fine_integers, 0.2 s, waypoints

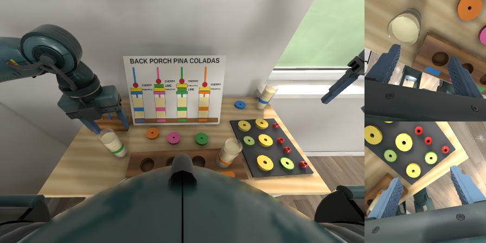R 338 -412 270, -1 0 -100, -43 -90 0, 72. L 328 212 183, 0 0 -100, 26 -96 0, 72. Base. Head 0 50. Camera 106 0 471, 64 0 -77, 0 -100 0
33763,-41240,26980,30650,-6872,-88,7200,32821,21200,18340,31116,4188,-64,7157,0,0,0,16,8715

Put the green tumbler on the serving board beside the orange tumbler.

33739,-41234,26941,30641,-6871,-91,7200,33280,24400,18208,31177,4213,-42,7157,-7,-5,0,10,8709
